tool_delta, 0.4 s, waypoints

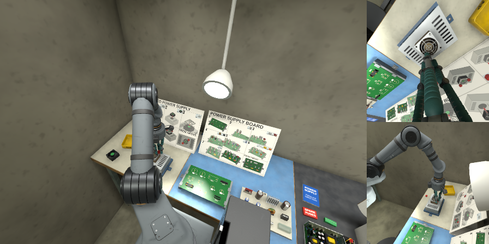R -149 779 637, -1 100 0, -91 -1 41, 20. Base. Camera 886, 0 65 76, 100 0 0

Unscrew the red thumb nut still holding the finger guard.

R499500500500500518510 B499500500
